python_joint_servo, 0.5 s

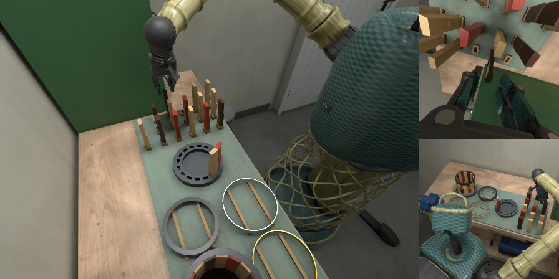R joints 124 24 56 93 106 85 -50, 804 -114 196, 11 -32 -94, 95 31 0, 37. Torso joints 590. Base. Camera 691 562 653, -6 -65 -76, -100 8 1
arm.servo_j([2.170, 0.411, 0.983, 1.618, 1.845, 1.483, -0.880])
arm.gripper.move(0.037)
torso.move(0.590)
base.move(0.000, 0.000, 0.000)

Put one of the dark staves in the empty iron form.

arm.servo_j([2.135, 0.406, 0.961, 1.629, 1.820, 1.452, -0.850])
arm.gripper.move(0.029)
